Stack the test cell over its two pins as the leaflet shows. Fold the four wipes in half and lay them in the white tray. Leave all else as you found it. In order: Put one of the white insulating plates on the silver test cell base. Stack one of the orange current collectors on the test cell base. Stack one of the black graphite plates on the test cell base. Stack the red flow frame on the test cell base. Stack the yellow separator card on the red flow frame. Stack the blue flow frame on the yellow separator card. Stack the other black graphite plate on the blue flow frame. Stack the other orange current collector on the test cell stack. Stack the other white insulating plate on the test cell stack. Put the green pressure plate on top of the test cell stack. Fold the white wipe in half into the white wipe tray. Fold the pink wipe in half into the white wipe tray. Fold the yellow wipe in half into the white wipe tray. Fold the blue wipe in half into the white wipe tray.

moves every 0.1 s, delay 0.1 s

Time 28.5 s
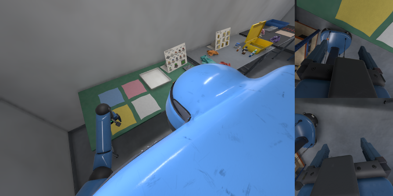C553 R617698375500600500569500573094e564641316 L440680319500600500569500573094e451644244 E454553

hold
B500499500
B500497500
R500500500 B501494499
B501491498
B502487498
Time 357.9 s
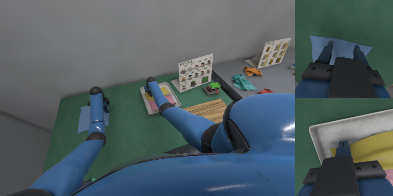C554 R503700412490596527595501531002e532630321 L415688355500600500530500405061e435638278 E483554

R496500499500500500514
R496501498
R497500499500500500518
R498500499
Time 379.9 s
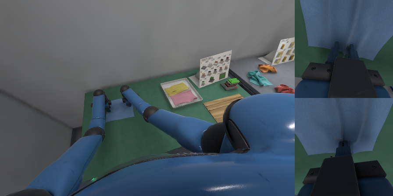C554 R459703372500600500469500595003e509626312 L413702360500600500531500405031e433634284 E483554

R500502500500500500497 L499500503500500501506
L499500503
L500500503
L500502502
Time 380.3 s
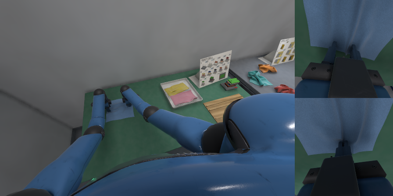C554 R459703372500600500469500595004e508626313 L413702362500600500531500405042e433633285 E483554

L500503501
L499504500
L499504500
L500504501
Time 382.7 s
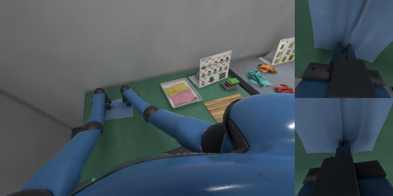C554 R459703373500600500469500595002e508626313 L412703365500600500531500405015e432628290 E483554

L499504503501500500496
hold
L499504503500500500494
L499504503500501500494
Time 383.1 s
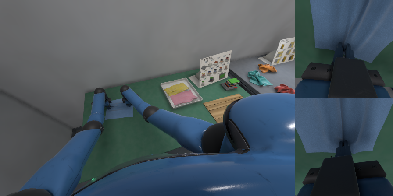C554 R459703373500600500469500595002e508626313 L411703366500600500532500405005e431628291 E483554

hold
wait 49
L499503501
R500501500 L499503500
R500498500 L499500499
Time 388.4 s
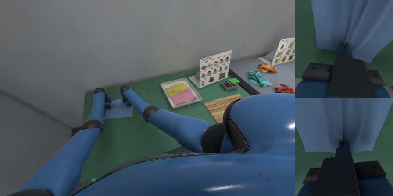C554 R459703372500600500469500595002e508626313 L412703366500600499531500405004e431627291 E483554

R500495501 L500496497
R500490502 L501491495
R500486501 L502488494
R500484500 L502486493
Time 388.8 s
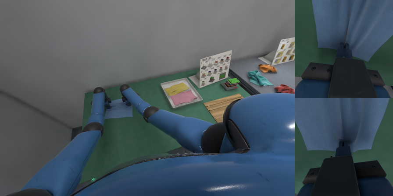C554 R459700372500600500469500595002e509626312 L412701364500600500531500405004e432629288 E483554

R500484500 L502485493
R500484500501500500500 L502486493501500500500
R501483500502500501500 L502485494
R502480498505500502500 L503482494503500501500
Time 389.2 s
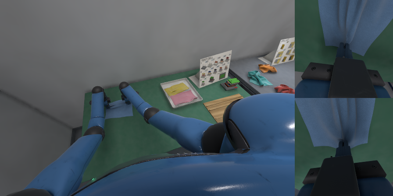C554 R459693372500600501469499595002e510628311 L413694361500600501531501405004e433633284 E483554

R504477497507500502500 L505479494505500502500
R506476495508499502500 L506477493507500502500
R507475495508500502500 L506475494508500502500
R510475496508500502500 L508475495508500503500
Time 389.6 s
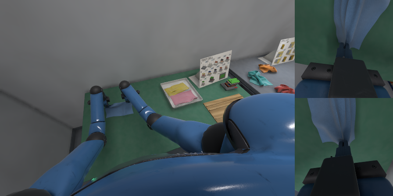C554 R461683371496599511469488594002e514634305 L415685359497599510531510405004e436638278 E483554

R513475498508500502500 L510475497508500503500
R516475500508500502500 L514474499508500503500
R519475501508500502500 L517474500508500503500
R522476503508500502500 L520475501508500502500
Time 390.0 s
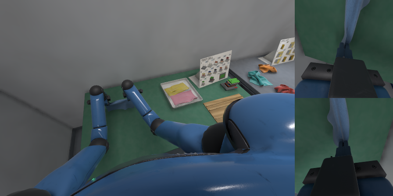C554 R467672370492597524470475592002e519640299 L421673358493597522530523407004e439643272 E483554

R524478504507500502500 L522476503508500502500
R528482506506500502500 L526479505507500502500
R532485508506501501500 L530483507506499502500
R535489509505501501500 L533487509504500502500
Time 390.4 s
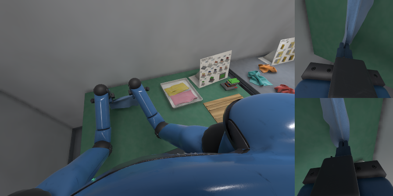C554 R478663373488594533471465589002e525644296 L431663360490594533529535411004e444644269 E483554

R537491510504500501500 L536490510504500502500
R538492511503500500500 L538492511504500501500
R538493511503500500500 L538493511503500501500
R538495511 L538494511502500501500
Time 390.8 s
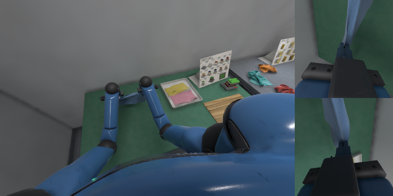C554 R493659377487591538471460587002e532646294 L447659364488591539528541413004e450643271 E483554

R538497511502500500500 L538497512
R538499512 L538499512
R538500512 L539499512
R537500511 L538500512
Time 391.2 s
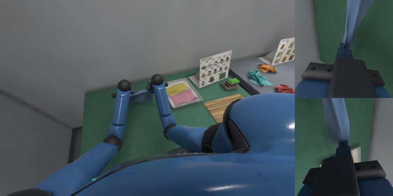C554 R510658383486591540471458586002e539647295 L464657370487591540528542414004e457640275 E483554

R534499510 L536500512
R527499509 L529500509
R520499506 L521500507
R511500503 L512501504
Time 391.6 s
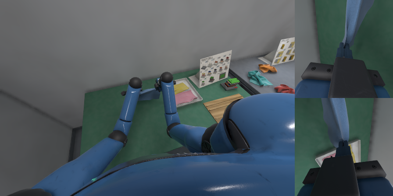C554 R523658387486591540471458586002e543647296 L478657374487591540528542414004e464636280 E483554

R503500501 L505500502501500500500
L501500500
R500499500
hold
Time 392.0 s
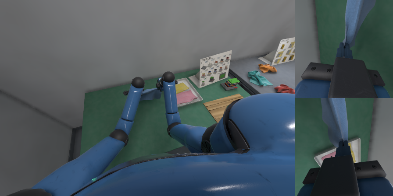C554 R525658388487591540471458586002e545647297 L480658375487590541528543414004e466635281 E483554

hold
hold
hold
hold
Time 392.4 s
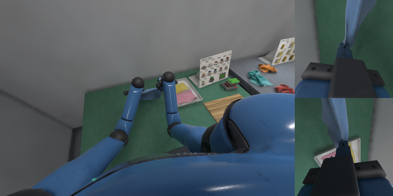C554 R525658388487591540471458586002e544647297 L480658375487590541528543414004e465635281 E483554

hold
hold
hold
hold
hold
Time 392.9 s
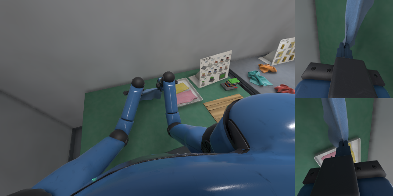C554 R525658388487591540471458586002e545647297 L480658375487590541528543414004e465635281 E483554

hold
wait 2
B500496500
B500488500
B500480500
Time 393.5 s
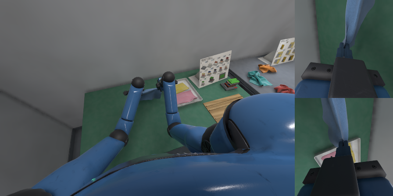C554 R526657388487591540471458586002e545647297 L481658375487590541528543414004e466635281 E483554

B500473500
B500465500
B500458500
B499454500
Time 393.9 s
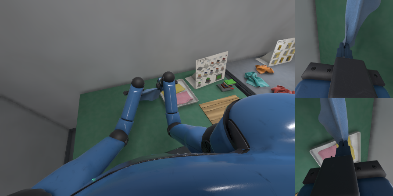C554 R526657388487591540471458586002e543647297 L481658375487590541528543414004e464635280 E483554

B499450500
B500446500
B500444500
B500444500
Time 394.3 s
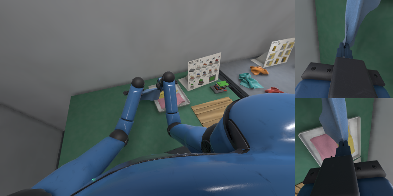C554 R526657388487591540471458586002e542647297 L480658375487590541528543414004e463635280 E483554

B500444500
B500445500
L499499499 B499447500
B499452500
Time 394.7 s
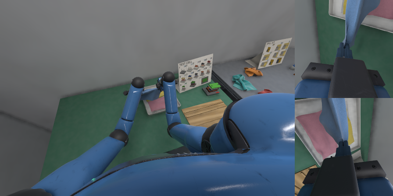C554 R525658387487591540472458586002e542647296 L480658375487590540528543414004e462635280 E483554

B500457500
B500463500
B500469500
B500477500
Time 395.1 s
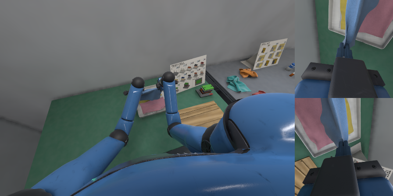C554 R525658387486591540472458586002e542647296 L480658375487590540528543414004e463635280 E483554

B500485500
B500492500
hold
hold
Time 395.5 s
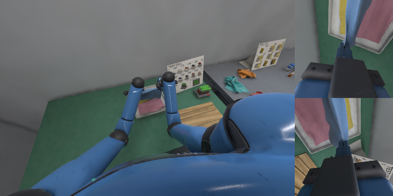C554 R525658388487591540472458586002e544647297 L480658375487590540528543414004e465635281 E483554

hold
hold
hold
hold
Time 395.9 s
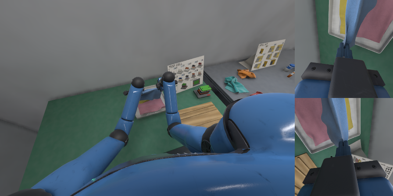C554 R526657388487591540471458586002e545647297 L480658375487590541528543414004e466635281 E483554

hold
hold
hold
hold
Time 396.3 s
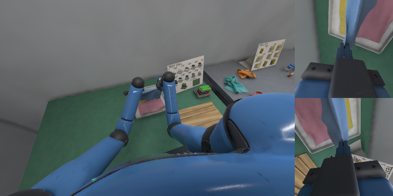C554 R525658388487591540471458586002e545647297 L480658375487590541528543414004e465635281 E483554

hold
hold
hold
hold
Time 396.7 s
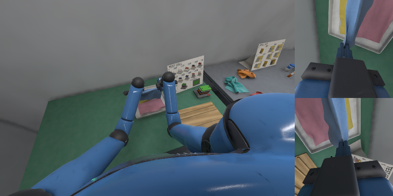C554 R525658388487591540472458586002e544647297 L480658375487590540528543414004e465635281 E483554

hold
hold
hold
hold
R500500500 L500500500
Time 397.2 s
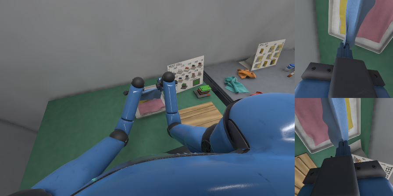C554 R525658388487591540471458586002e545647297 L480658375487590541528543414004e465635281 E483554

R500501501 L500501501
R501503503 L501503503
R502506505 L502506505
R503510509 L503510509
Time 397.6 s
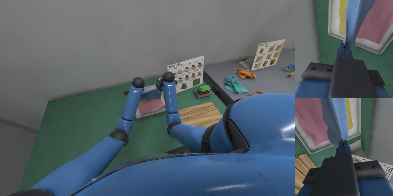C554 R526659389487591540471458586002e545647297 L481659376487590540528543414004e466635281 E483554

R503513511 L504513511
R504514512 L504514512
R504514511 L504514511
R503514508 L504514508
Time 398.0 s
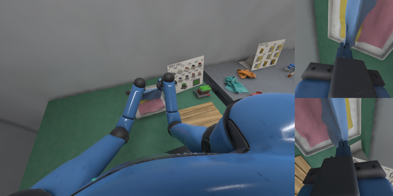C554 R527665393487591540471458586002e545646298 L482665381487591540528542414004e466633283 E483554

R503514505 L503514504
R503513499 L503513499
R503513495 L503513495500500500500
R503513492 L502512492
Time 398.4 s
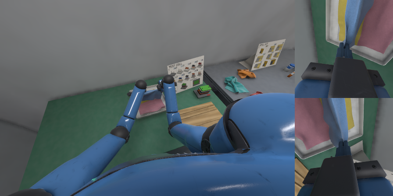C554 R528671394487591540471458586002e546647298 L484671382487591540528542414004e467632284 E483554

R503512491 L502512491
R503510490 L503511490
R503510489 L504510489
R503510488 L504510488
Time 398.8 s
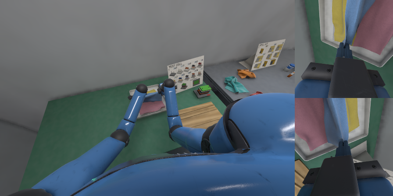C554 R530676391487591540472458586002e547649293 L485676378487591540528542414004e467635281 E483554

R504510488 L504509488
R504509488 L503510488
R503509488 L503510489
R503510488 L503510488
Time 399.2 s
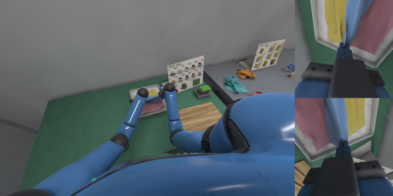C554 R531681386487591540471458586002e548651287 L487681373487591540528542414004e466638276 E483554

R504510489 L504510489
R504511489 L504511489
R503511490 L503511490
R503511490 L503511489
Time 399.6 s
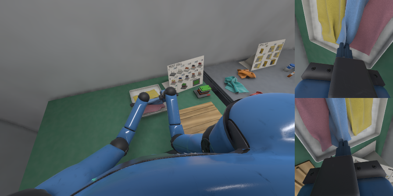C554 R533685381487591540471458586002e549652281 L488685368487591540528542414004e466641272 E483554

R503511490 L503511489
R503511489 L503511490
R503510490 L503511490
R503510491 L503509491
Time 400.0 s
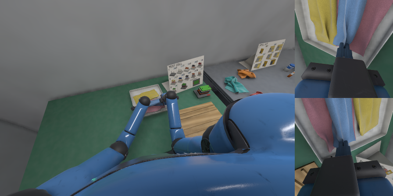C554 R535690376487591540471458586002e549653275 L490690364487591540528542414004e466643268 E483554

R502509492 L502508492
R502508492500501500500 L502509492
R502508492 L502508492
R503507493 L502507493
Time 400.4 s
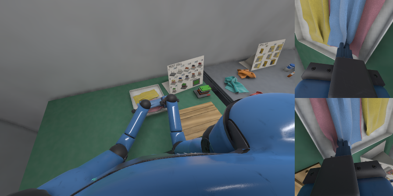C554 R536694373487591540472458586002e550654271 L491694360487591540528542414004e465645264 E483554

R503506493 L503506493
R502505492 L503505492
R502503492 L502503492
R502501494 L502502494
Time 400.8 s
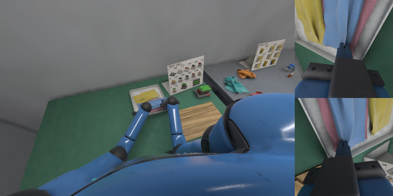C554 R537697369487591540472458586002e550654267 L492697357487591540528542414004e465646262 E483554

R502501496 L501501495
R501501497 L501500497
hold
L500500500
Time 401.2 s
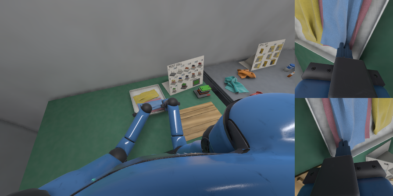C554 R537697368487591540472458586002e550654265 L492697355487591540528542414004e464647260 E483554

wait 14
R500499500
R500498501 L500499501
R499496504 L499497504
R498493507 L498495506
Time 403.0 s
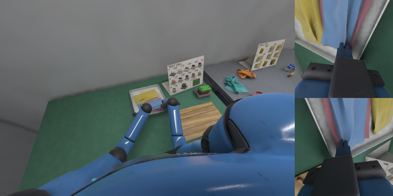C554 R537697368487591540472458586002e550654265 L492697356487591540528542414004e464647260 E483554

R497491509 L497493509
R496489511 L496491511
R496488512 L496490513
R496488513 L496489513
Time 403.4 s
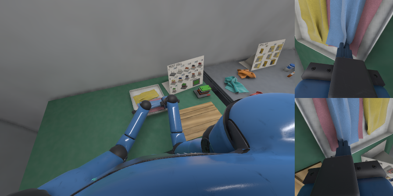C554 R536693372487591540472458586002e550654269 L491694360487591540528542414004e465645263 E483554

R496488512 L496487513
R496486512 L496486513
R496485513 L495486513
R496485514 L495485513
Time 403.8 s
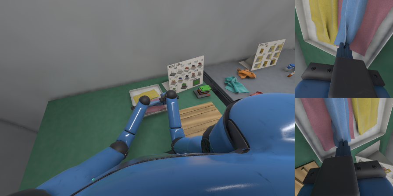C554 R534687378487591540472458586002e549653276 L489688366487591540528542414004e466643268 E483554

R496485514 L496485513
R496484514 L496485513
R496483514 L496484512
R496483513 L497483511
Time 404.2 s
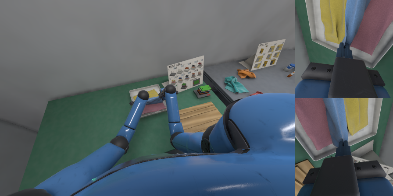C554 R532680384487591540472458586002e548651284 L487682371487591540528542414004e466640273 E483554

R496483512 L497483511
R496482512 L496483511
R496482512 L496484510
R497483510 L497486509
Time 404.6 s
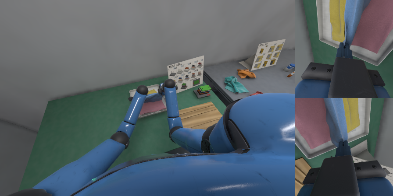C554 R530673390487591540472458586002e547649291 L486674376487591540528542414004e467637278 E483554

R497487508 L498492505
R498491506 L500497501
R500498501 L501503497
R501504497 L501507495
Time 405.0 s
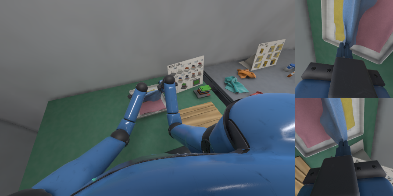C554 R529668393487591540472458586002e546647296 L485672378487591540528542414004e467635281 E483554

R502507495 L502507494
R502507494 L502506494
R503506492 L502504492
R503504491 L502503491
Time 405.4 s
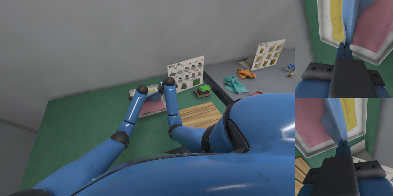C554 R530671390487591540472458586002e546648294 L486675376487591540528542414004e467636279 E483554

R503502490 L503501490
R503501489 L503501490
R503500490 L503501490
R503500490 L503500491
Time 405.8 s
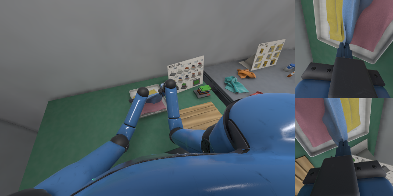C554 R531672386487591540472458586002e547650290 L487676371487591540528542414004e467639275 E483554

R503501491 L502500492
R502500493 L502501494
R501500496 L501501496
hold
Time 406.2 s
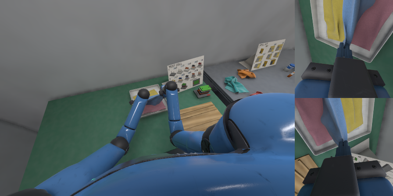C554 R532672383487591540472458586002e548651286 L488676368487591540528542414004e466640273 E483554

hold
hold
hold
hold
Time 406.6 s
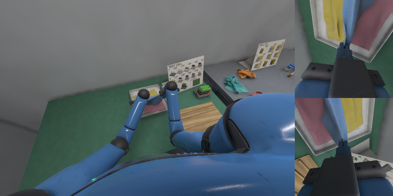C554 R532672383487591540472458586002e548651286 L488676368487591540528542414004e466640272 E483554

R501499500
hold
hold
hold
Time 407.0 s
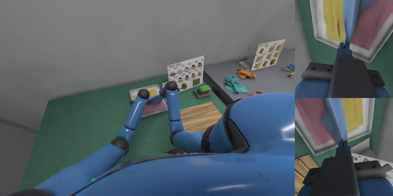C554 R533672383487591540472458586002e548651286 L488676368487591540528542414004e466640272 E483554

hold
hold
hold
hold
